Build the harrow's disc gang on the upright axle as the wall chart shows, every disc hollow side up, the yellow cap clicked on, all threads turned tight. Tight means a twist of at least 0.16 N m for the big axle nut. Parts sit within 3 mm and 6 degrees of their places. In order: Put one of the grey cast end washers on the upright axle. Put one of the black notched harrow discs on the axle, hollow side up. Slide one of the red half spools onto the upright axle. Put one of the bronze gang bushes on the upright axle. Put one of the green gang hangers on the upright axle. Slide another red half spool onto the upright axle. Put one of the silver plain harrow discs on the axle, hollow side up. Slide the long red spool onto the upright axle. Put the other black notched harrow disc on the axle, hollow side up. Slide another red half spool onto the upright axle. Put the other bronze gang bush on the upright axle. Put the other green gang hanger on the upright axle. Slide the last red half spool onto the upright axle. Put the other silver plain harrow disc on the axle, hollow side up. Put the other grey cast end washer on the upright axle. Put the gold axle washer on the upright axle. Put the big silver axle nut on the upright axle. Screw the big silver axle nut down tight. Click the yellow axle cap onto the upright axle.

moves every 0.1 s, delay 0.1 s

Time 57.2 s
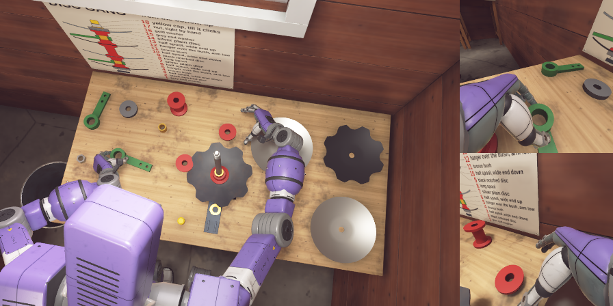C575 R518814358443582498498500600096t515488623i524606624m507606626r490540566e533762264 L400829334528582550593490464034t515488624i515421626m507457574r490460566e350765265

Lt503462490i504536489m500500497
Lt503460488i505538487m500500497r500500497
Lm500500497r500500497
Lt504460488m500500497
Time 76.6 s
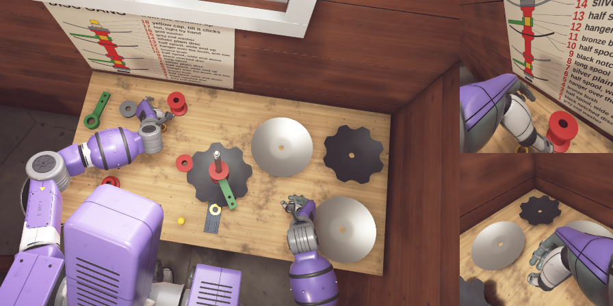C575 R550789286453580538588536531013t515533624i523561625m506561625r490540566e560750185 L444802371536582544577500437055t515501625i515405625m507457574r490459566e382744300

R518501484496518504500
R517501485496518504500e496503494
R517501485497518505500e496502495
R517502485497518505500
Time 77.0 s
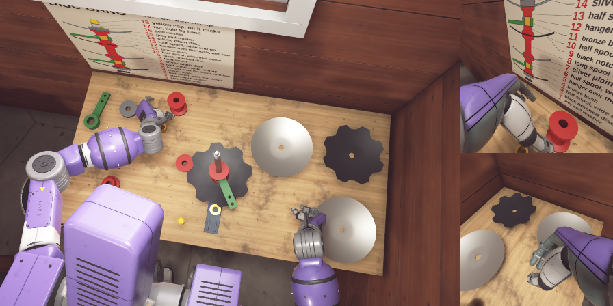C575 R559789280460579546590543504014t515533624i523561625m506561625r490540566e557752182 L444802371536582544577500437055t515501625i515405625m507457574r490459566e382744300

R518501485497518505500
R518501485497517505500
R517502485497517505500
R517502485497518505500
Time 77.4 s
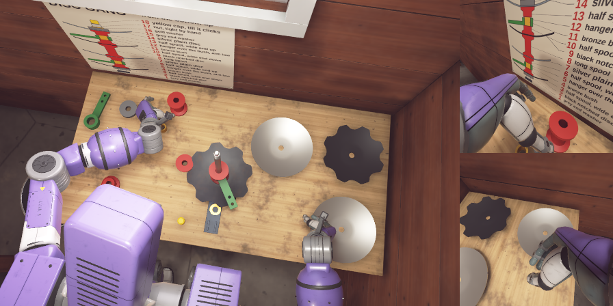C575 R567790273467578552584550478014t515533624i523561625m506561625r490540566e555754179 L444801371536582544577500437055t515501625i515405625m507457574r490459566e382744300

R517503485497518505500
R518504484498518505500
R517505484498517505500
R516506483498518505500
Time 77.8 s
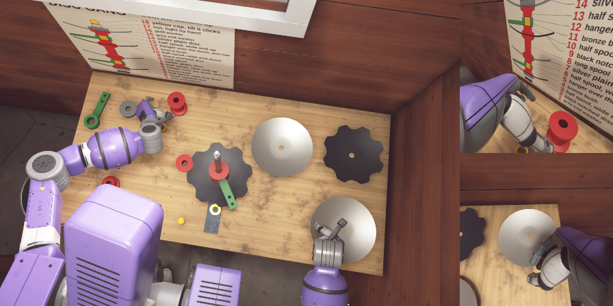C575 R576792265477578558568556452014t515533624i523561625m506561625r490540566e552757178 L444802371536582544577500437055t515501625i515405625m507457574r490459566e382744300

R515507483499518505500e496502497
R516509483499518506500e495504497
R516510482499518506500e495505498
R516511482499518506500
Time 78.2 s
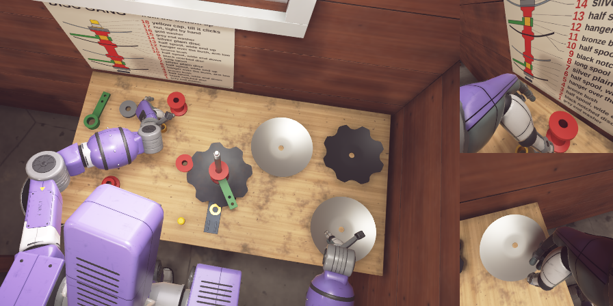C575 R582794259485578561551559437014t515533624i523561625m506561625r490540566e550759177 L444801371536582544577500437055t515501625i515405625m507457574r490459566e382744300

R515513481499518506500
R514515481500518506500
R513517481500518505500
R513519480500517505500
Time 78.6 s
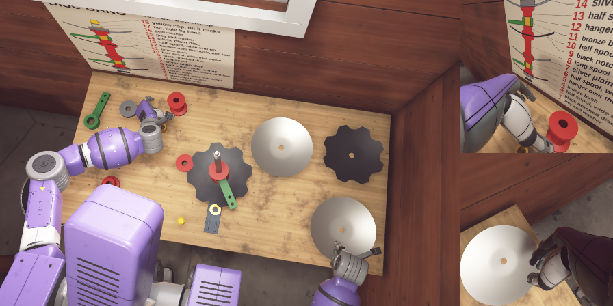C575 R589800251495577564525563426014t515533624i523561625m506561625r490540566e547762176 L444802371536582544577500437055t515501625i515405625m507457574r490459566e382744300

R513522479500517506500
R512523479501517506500
R510523481501515505500
R506518486500511503500
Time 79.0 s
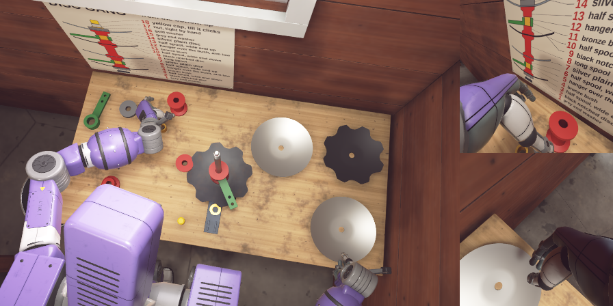C575 R595809242505576564500565424014t515533624i523561625m506561625r490540566e543766176 L444802371536582544577500437055t515501625i515405625m507457574r490459566e382744300

R504513490500508502500
R502508494
hold
hold
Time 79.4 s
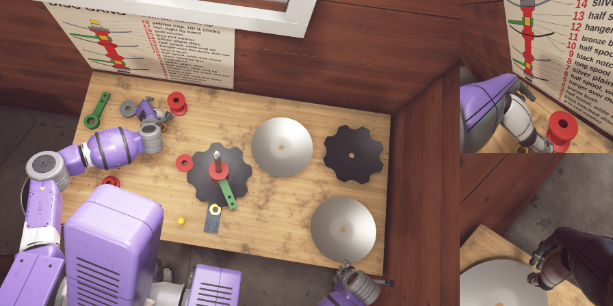C575 R598815237510576564488565425014t515533624i523561625m506561625r490540566e541768176 L444802371536582544577500437055t515501625i515405625m507457574r490459566e382744300

hold
R500508501501500500500
R500517502502500499500
R500524503503501499500
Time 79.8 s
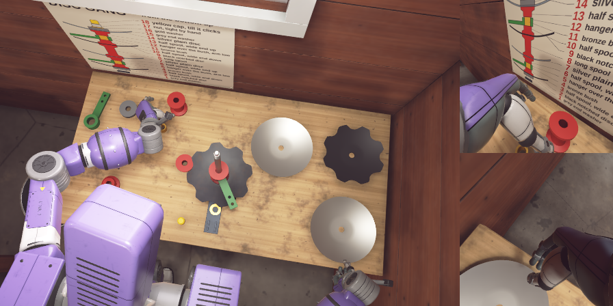C575 R598818237510576565488565425014t515533624i523561625m506561625r490540566e540768176 L444802371536582544577500437055t515501625i515405625m507457574r490459566e382744300

R501527504505501499500e493507503
R502524509506500499500
R502515513507500499500
R502508516507500499500
